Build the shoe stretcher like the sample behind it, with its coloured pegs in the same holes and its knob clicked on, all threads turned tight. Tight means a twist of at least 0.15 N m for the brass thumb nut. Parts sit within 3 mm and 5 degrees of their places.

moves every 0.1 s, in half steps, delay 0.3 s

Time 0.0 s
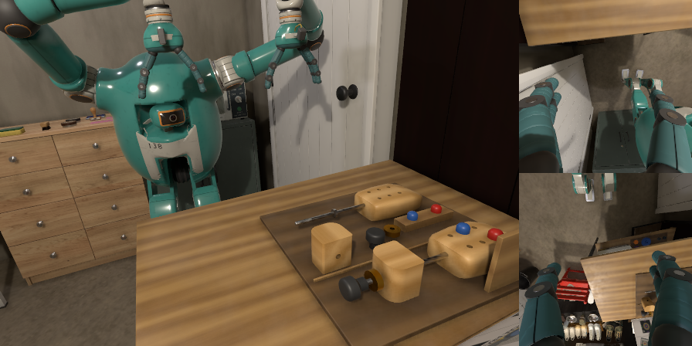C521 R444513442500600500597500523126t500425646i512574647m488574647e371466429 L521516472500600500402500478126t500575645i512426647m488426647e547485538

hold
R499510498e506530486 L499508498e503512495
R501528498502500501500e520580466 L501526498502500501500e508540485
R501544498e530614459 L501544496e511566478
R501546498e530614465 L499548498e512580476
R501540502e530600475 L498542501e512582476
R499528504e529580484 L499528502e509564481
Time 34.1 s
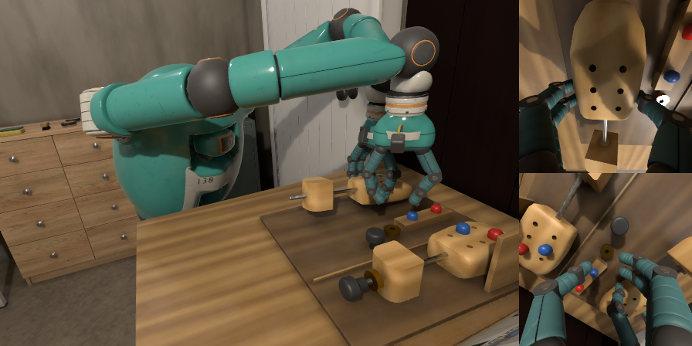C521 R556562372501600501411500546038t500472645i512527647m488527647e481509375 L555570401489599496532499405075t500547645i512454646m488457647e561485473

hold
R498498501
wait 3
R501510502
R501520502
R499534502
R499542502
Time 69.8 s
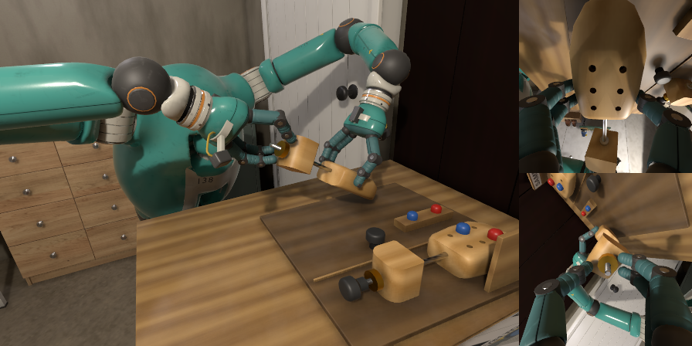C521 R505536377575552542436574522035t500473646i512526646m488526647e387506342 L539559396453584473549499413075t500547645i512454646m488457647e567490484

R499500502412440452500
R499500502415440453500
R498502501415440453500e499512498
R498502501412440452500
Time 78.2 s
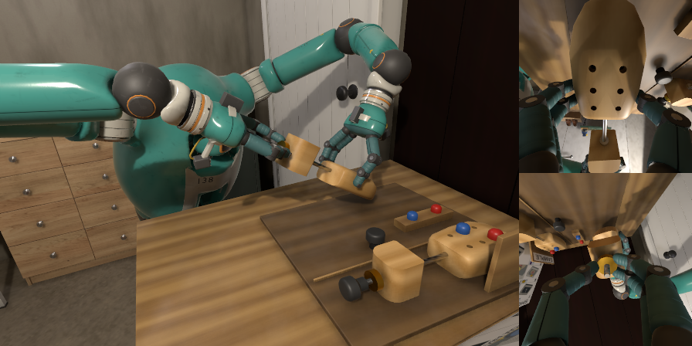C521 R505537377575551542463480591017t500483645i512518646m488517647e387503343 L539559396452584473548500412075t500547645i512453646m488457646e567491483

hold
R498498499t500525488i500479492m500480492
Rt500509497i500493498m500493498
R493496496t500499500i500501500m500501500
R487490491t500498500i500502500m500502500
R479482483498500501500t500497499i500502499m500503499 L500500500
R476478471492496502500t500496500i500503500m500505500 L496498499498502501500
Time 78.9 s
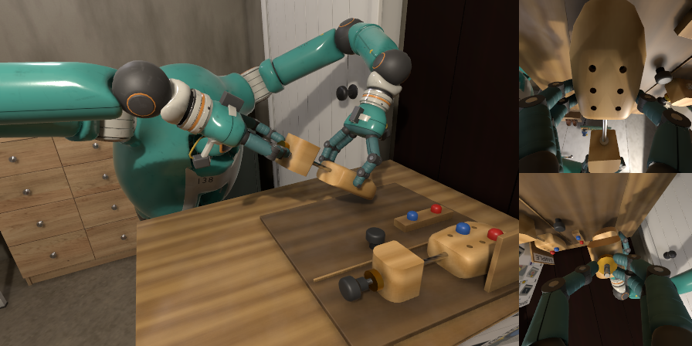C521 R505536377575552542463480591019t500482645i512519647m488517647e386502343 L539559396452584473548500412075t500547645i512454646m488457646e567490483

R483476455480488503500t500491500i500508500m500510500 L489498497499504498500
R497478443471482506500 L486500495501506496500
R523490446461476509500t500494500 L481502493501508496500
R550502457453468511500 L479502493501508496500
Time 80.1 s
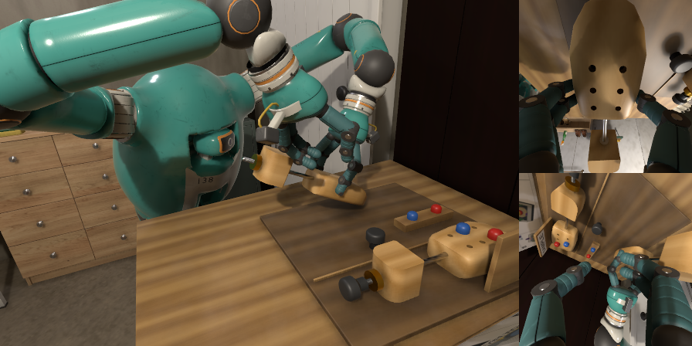C521 R529539361543586525420524556041t500470645i512529646m488529647e434500342 L529561392457589482536498407075t500547645i512454646m488457646e562488474

R535552505469452523500 L498498499500502500500
R518558503471452522500
R506554500477454521500
R502548501482460519500
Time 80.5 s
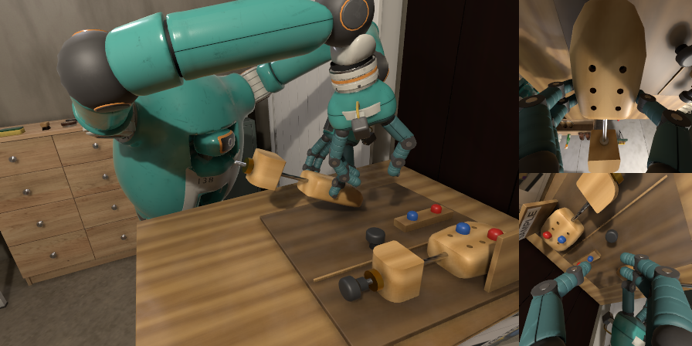C521 R544548363522597514403519517041t500470645i512529646m488529647e458501353 L527561392459589483533497406075t500547645i512454646m488457646e562488472

R502534501488472516500
R500520500492484510500
R500508500
R500504500500498500500
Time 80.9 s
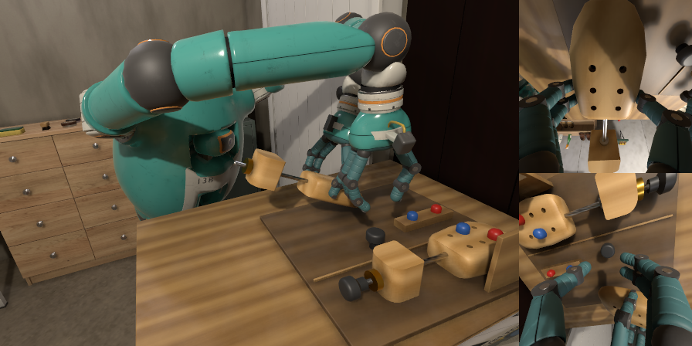C521 R545559363506600503401506486041t500470645i512529646m488529647e466503359 L527561392458589483533497405075t500547645i512454646m488457646e562488472

hold
R500500500500500500500
hold
R501508502
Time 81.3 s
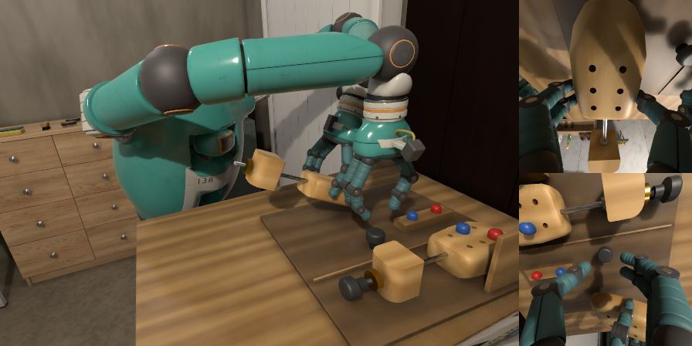C521 R545562363501600500402501479041t500470645i512529646m488529647e469505361 L527561392458589483533497405075t500547645i512454646m488457646e562488472

R501518504
R502532506
R501540504 L500496500
R501542502
R500536500
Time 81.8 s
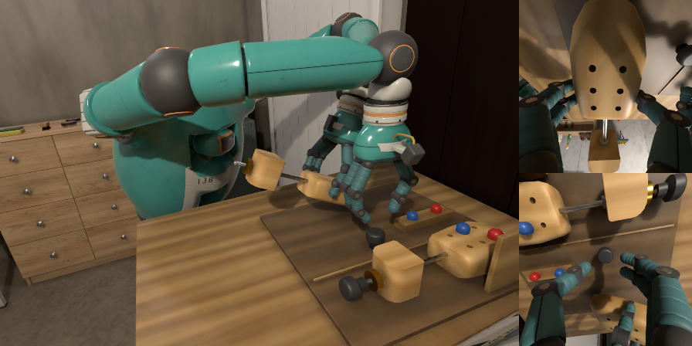C521 R545564363501600500402501479041t500470645i512529646m488529647e469506361 L527561392458589483533497405075t500547645i512454646m488457646e562488472

R502526501499500498500
R500518500
R500508500
hold
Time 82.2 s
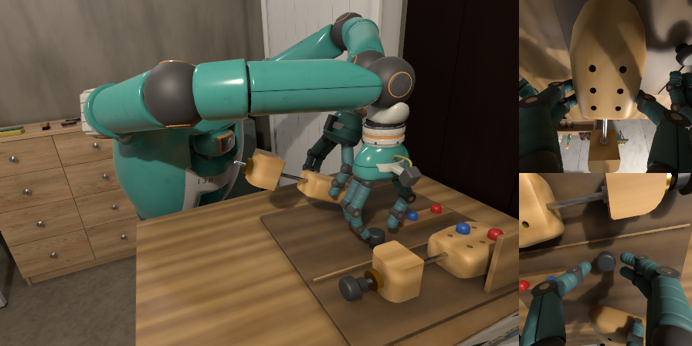C521 R545573364501600500402501479041t500470645i512529646m488529647e470511360 L527561392458589483533497405075t500547645i512454646m488457646e562488472

hold
hold
R500498500t500504500i500496500m500495500
hold
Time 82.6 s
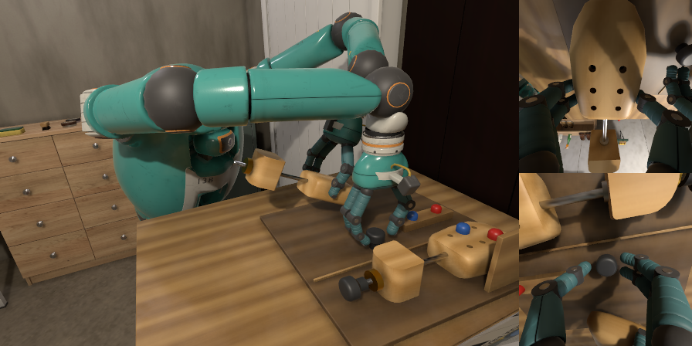C521 R545574364501600500402501479041t500470645i512529646m488529647e470511360 L527561392458589483533497405075t500547645i512454646m488457646e562488472

Rt500504500i500496500m500495500
R498502501t500504500i500496500m500495500
Rt500504500i500496500m500495500
Rt500504500i500496500m500495500
Rt500504500i500496500m500495500
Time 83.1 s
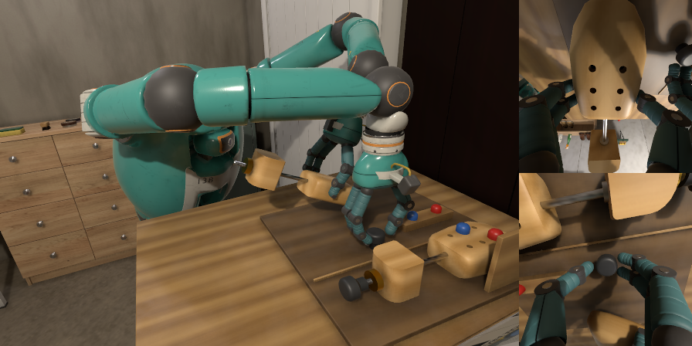C521 R545574364501600500402501479032t500475645i512525646m488524647e470511360 L527561392458589483533497405075t500547645i512454646m488457646e562488472

Rt500504500i500496500m500495500
Rt500499500i500496500m500500499
R500498500i500496500m500500499
R500490500i500499500
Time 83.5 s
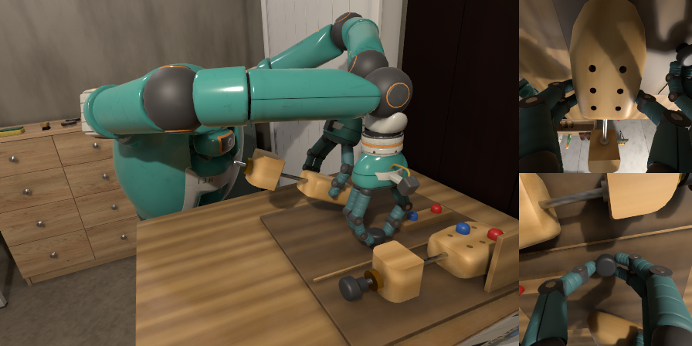C521 R545574364501600500402501479023t500479646i512519646m488519647e469511360 L527561392458589483533497405075t500547645i512454646m488457646e562488472

R500480500t500513496i500494498m500490497
R496460501t500523491i500487495m500483494
R488440501501500498500t500520492
R473428501502500493500t500521491i500485494m500482493
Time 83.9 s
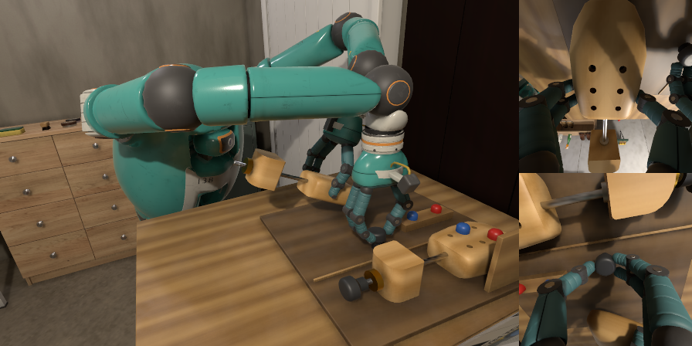C521 R545572364501600500402501479022t500478645i512517646m488518646e469510360 L527561392458589483533497405075t500547645i512454646m488457646e562488472

R456422500505500486500
R437422503507500481500 L500496500501500502500
R424422504509500479500t500522490i500484493m500480492 L503496497499500504500
R420422503510500476500t500523489i500483493m500479492e385466453 L508494492496498509500
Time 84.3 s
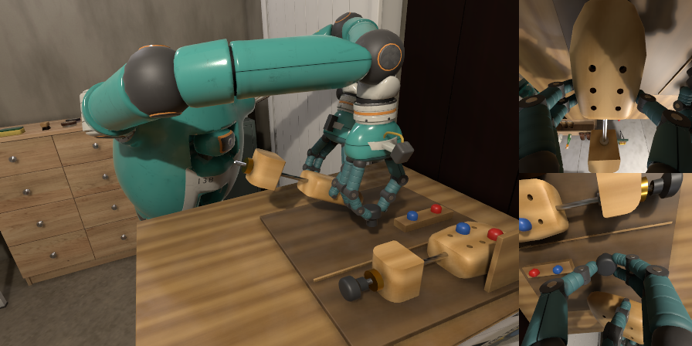C521 R540558364507600502403507479019t500481645i512517646m488518646e461502355 L527561392458589483533497405075t500547645i512454646m488457646e562488472

R419422501510500476500t500526488i500481492m500477491e382472462 L512490491495498512500
R419422501510498476500t500529485i500479490m500475489e384480472 L517486485494500516500
R421424501510498476500e387484481 L520486482493500521500
R423422500510500476500t500528485 L522484482493498521500
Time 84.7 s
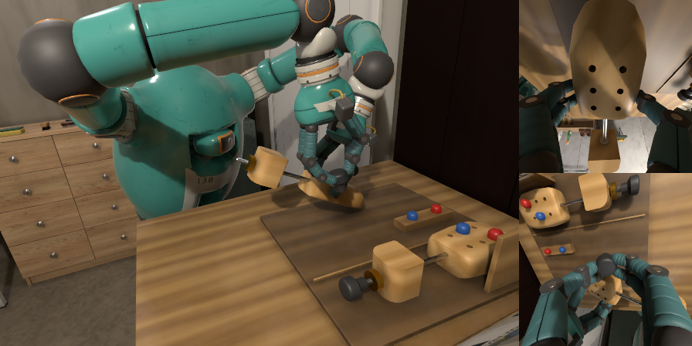C521 R524540364525597508405526480018t500481645i512516646m488518646e436495344 L529560390454587481534497406075t500547645i512454646m488457646e563490473

R421422501510500476500 L522484483493498521500
R421422499510498476500 L522486482491500521500
R423424498510498476500 L522488482493500521500
R434436502510500476500 L519492485495500518500
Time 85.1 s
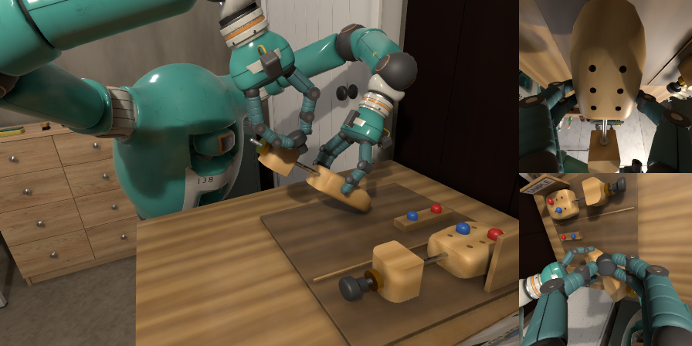C521 R507523364542590514412544482018t500482644i512516646m488518646e412492341 L533557386442578477534498406075t500547645i512454646m488457646e565497473

R447450502510500476500 L515498488495500514500
R468476503510500476500 L511506493496500509500
R486498504507500481500 L505512496498498507500
R499510504505498488500 L503510497
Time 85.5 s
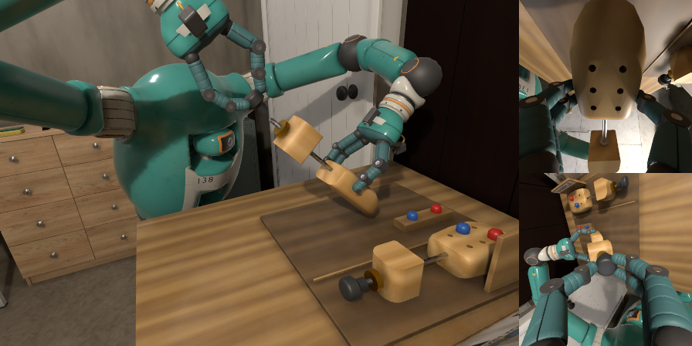C521 R494510364556581519420559485018t500482644i512516646m488518646e395493343 L537556383433570474535498406075t500547645i512454646m488457646e567502471

R505512503504498493500
R504510501
hold
L502502501
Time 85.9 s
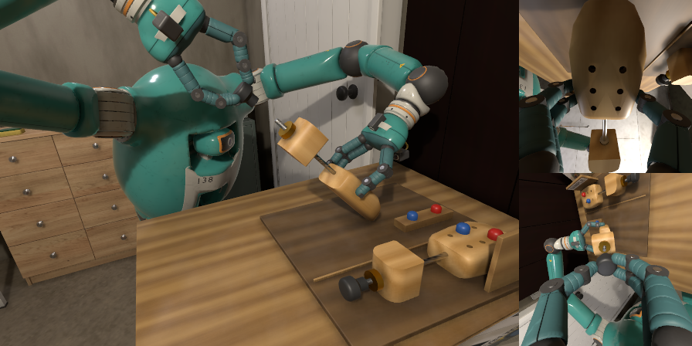C521 R491509365565572524428569488018t500482644i512516646m488518646e384495346 L538557382431567472535498407075t500547645i512453646m488457646e567506470

hold
R502500501498498499500
R504500501488488495500
R504502501475474490500
R506506500461456486500
